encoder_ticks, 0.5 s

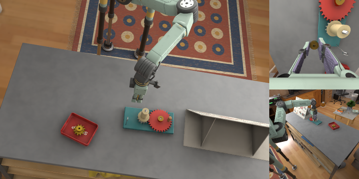R joints -69 110 92 94 70 86 -124, 720 189 104, 0 0 -100, 98 18 0, 26. Torso joints 619. Base. Camera 1463 173 1461, -50 0 -87, -23 96 13
1258,3302,3097,3120,2843,3032,637,26,619,0,0,2048

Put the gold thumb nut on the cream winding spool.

1319,3310,3090,2953,2838,3098,372,17,618,0,0,2048
